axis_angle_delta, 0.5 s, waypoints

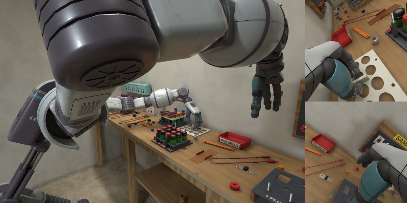R 583 -636 312, 0 0 -100, 100 0 0, 119, tips 21 -14 152, 30 130 154, 6 130 155. L 874 -117 44, 0 0 -100, 2 100 0, 26, tips 21 -35 153, 30 -81 155, 6 -81 155. Base. Camera -54 -834 464, 60 77 -20, 78 -62 -3

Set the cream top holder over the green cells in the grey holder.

right position: 0.0 0.0 0.0
left position: 0.0 0.0 -1.2; gripper: 1.5; thumb: 0.0 -0.6 0.0; index: 0.0 0.5 0.0; middle: 0.0 0.6 0.0
base: 0.0 0.0 0.0
